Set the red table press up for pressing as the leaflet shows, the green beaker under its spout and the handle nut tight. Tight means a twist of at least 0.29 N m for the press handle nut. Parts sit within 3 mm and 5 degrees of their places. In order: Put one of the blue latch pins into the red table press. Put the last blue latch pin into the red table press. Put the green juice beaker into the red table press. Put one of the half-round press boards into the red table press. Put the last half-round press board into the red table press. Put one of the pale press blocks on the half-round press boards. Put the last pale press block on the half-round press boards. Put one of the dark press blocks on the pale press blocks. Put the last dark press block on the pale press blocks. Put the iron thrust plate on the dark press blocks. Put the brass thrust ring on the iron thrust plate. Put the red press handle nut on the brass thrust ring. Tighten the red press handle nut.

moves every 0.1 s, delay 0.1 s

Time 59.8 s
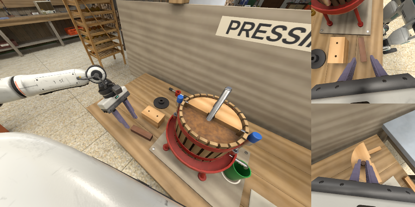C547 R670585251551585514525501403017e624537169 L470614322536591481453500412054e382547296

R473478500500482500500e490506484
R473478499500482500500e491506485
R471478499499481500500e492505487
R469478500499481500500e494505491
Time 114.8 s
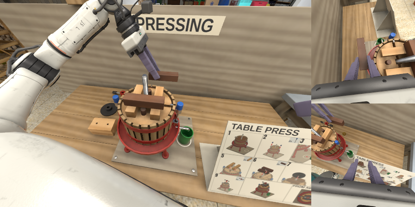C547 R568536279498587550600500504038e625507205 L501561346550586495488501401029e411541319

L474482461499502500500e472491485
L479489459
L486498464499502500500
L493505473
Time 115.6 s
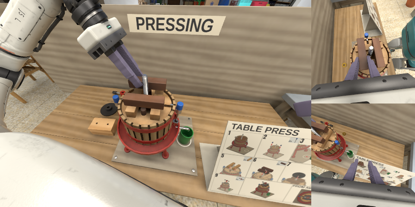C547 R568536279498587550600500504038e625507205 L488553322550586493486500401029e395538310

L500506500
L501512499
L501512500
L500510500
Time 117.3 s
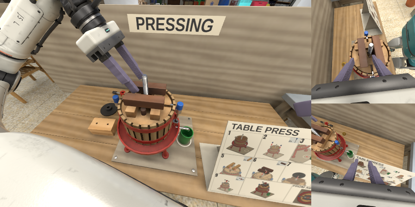C547 R568536279498587550600500504038e625507205 L485554323550586493486500401068e393538308

L481481506500491500500
L481493509500486500500
L481502511500483500500
L480507511500481500500
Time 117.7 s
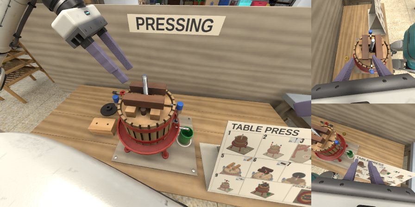C547 R568536279498587550600500504038e625507205 L477547326551586501502500400068e389536304

L479511511500481501500
L478515512500481501500
L476518513500481500500
L475520513500481500500
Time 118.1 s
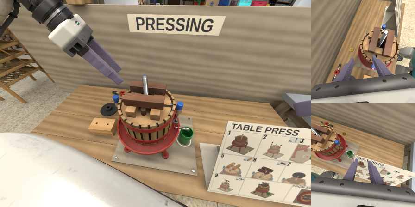C547 R568536279498587550600500504038e625507205 L467553331548587516531500405068e380536294

L475523512500482500500
L475526513500482500500
L474529513500481501500
L473532513500481501500
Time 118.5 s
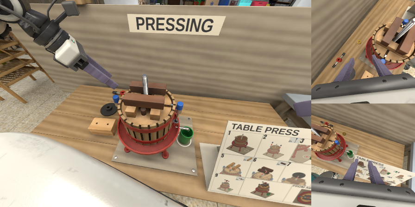C547 R568536279498587550600500504038e625507205 L456564337541587528557500418068e372534280

L473534513500481500500
L473536513501481500500e493494475
L473537513501482500500e495497480
L473538512500482500500e497496486
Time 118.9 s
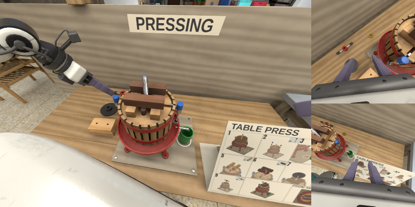C547 R568536279498587550600500504038e625507205 L444579342531586539578500438068e368531267

L472541512500481500500e499494491
L473542512500481501500
L474543511500481501500
L475543510500481500500
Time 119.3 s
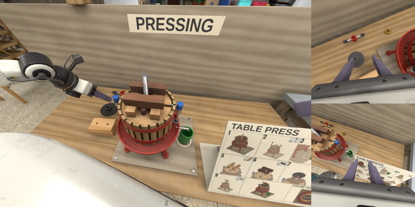C547 R568536279498587550600500504038e625507205 L432597348519587546593500462068e367529263

L478540509500483500500
L483532507501486500500
L488521505501491500500
L495509502
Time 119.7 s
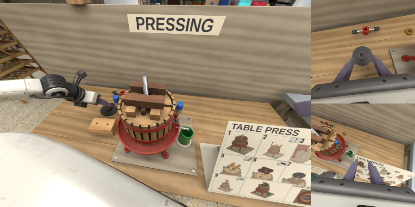C547 R568536279498587550600500504038e625507205 L423613351508587550599500485068e368530267

hold
hold
hold
L500511506
L501522513499499501500
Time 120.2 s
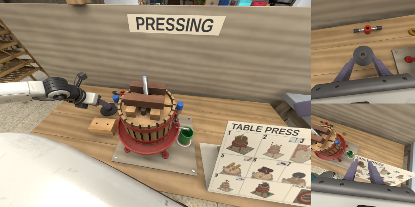C547 R568536279498587550600500504038e625507205 L423615352507586550599500486068e368530268

L502527515
L502525515500500500500
L501521512
L501516509
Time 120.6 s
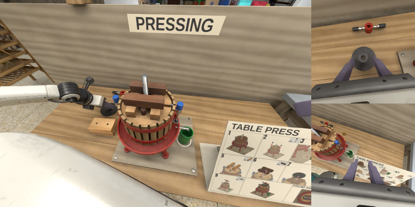C547 R568536279498587550600500504038e625507205 L423625358506587549599500487068e370535277

L501508505
hold
L500500500
hold
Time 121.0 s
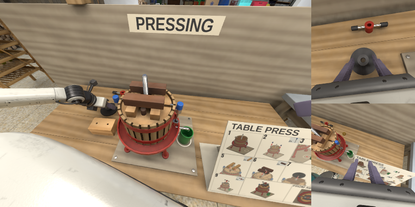C547 R568536279498587550600500504038e625507205 L424629360506587549599500487068e372537280

L500500500500500500460
L499500500500500500460
L499500500500500500460
L500500500
hold
L500500500500500500460
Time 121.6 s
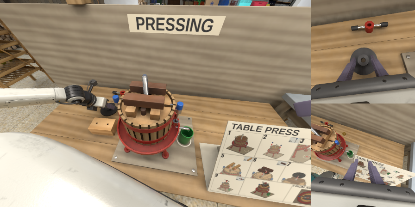C547 R568536279498587550600500504038e625507205 L424630360506587549599500487046e372537280

L500500500500500500490
L500500500500500500490
L501497500500500500490
L503486501
L509472503501502500500
L521461505501504500500
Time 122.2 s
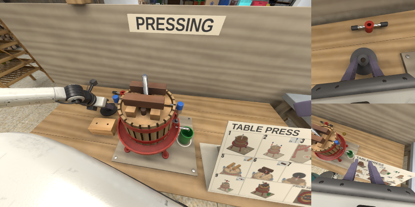C547 R568536279499587550600500504038e625507205 L424628360506587548599500487041e372537279

L531456505501506500500
L536454505501507500500
L536454505501508500500
L535455502501508499500
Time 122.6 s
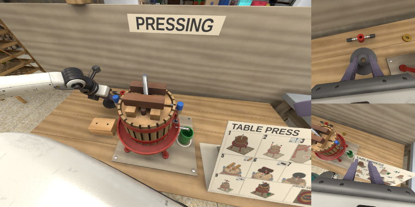C547 R568536279499587550600500504038e625507205 L436610362510587548598501479041e373538282

L533455500501508499500
L532454498501508499500
L531453496500507500500
L530452493500507500500e514497522
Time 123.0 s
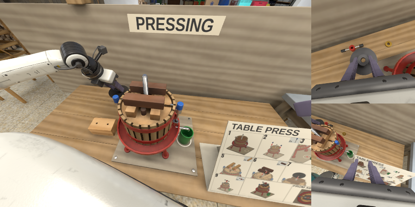C547 R568536279499587550600500504038e625507205 L450591362516587547594500467041e377540290

L529452491501508499500e515493521
L527452489501508499500e516493521
L526453486501507500500e519492520
L525453483501507500500e519489520
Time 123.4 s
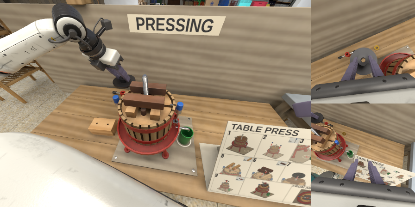C547 R568536279499587550600500504038e625507205 L463570358521587544590500456041e384538300

L524453480501507499500e521486519
L522455477500506499500e522484518
L522456474500504500500e524481518
L521458470501503500500e522474513
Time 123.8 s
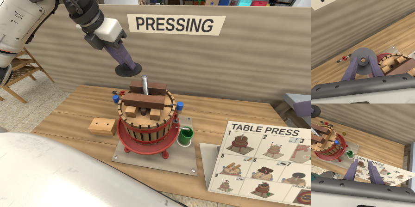C547 R568536279499587550600500504038e625507205 L473551349526587542585500447041e394532308

L521461466e516465505
L521467462500499499500e515459499
L522473459500496499500e516456495
L522483456500492499500e517454491
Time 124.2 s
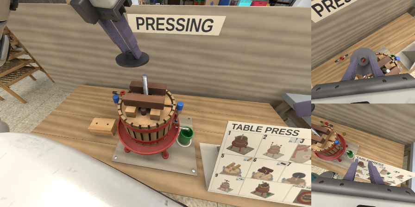C547 R568536279499587550600500504038e625507205 L483534335526587542584501446041e403517312

L521493456500489500500e519454488
L516504466500490500500e515465488
L510511478500492499500e510481494
L505509490500496499500e505493499
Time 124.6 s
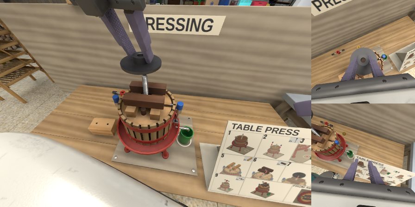C547 R568536279498587550600500504038e625507205 L491531317520587545591501458041e410498308

hold
hold
hold
hold
L500502499501500499500
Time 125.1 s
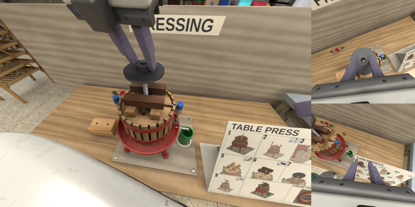C547 R568536279498587550600500504038e625507205 L493534314519587545592500461041e412497307

L500505498
L500506498
L500506499
L500508499
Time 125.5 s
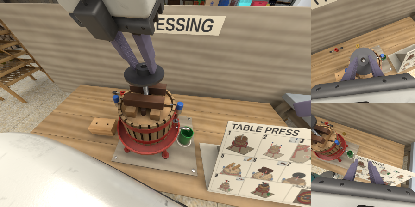C547 R568536279498587550600500504038e625507205 L493536314520587546592500461041e411498307

L500509499
L500511499
L500513500
L500515500
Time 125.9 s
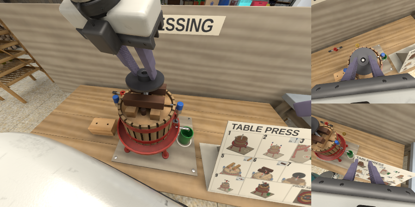C547 R568536279498587550600500504038e625507205 L493541314520587546592500461041e411500308

L500515499
L500514499
L499513499
hold
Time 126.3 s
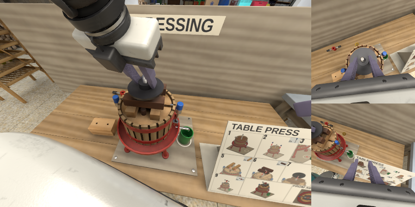C547 R568536279498587550600500504038e625507205 L493549314520587546592500461041e411502310

L500500499
hold
hold
L500500500500500500529
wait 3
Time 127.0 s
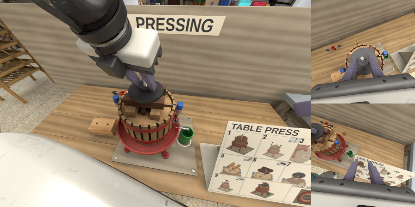C547 R568536279498587550600500504038e625507205 L493551314519587546592500461041e411503310

hold
hold
hold
hold
L499494498
